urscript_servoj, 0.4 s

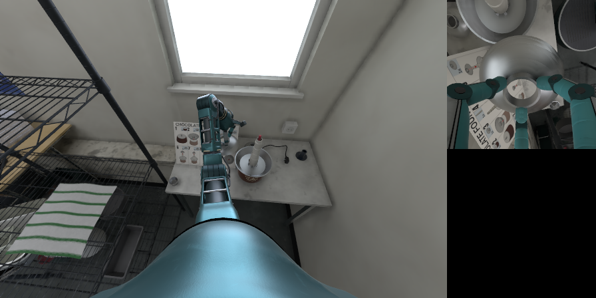R joints -7 47 82 -35 -101 -140, 622 -5 346, -1 -4 -100, -64 76 -3, 48, tips 0 -32 152, 28 16 152, -28 16 153. Torso joints 750. Base. Head 0 51. Camera 106 0 899, 63 0 -78, 0 -100 0
servoj([-0.1161, 0.8241, 1.4226, -0.6131, -1.7699, -2.4391])
rq_move(173)
set_thumb([0.000, -0.032, 0.152])
set_index([0.028, 0.016, 0.152])
set_middle([-0.028, 0.016, 0.153])
set_torso([0.750])
set_base([0.000, 0.000, 0.0000])
set_head([-0.0015, 0.8924])

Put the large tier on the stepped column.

servoj([0.0146, 0.9889, 1.3427, -0.6787, -1.8729, -2.4273])
rq_move(198)
set_thumb([0.000, -0.016, 0.146])
set_index([0.008, 0.005, 0.144])
set_middle([-0.005, 0.003, 0.143])
set_base([0.000, 0.000, 0.0001])
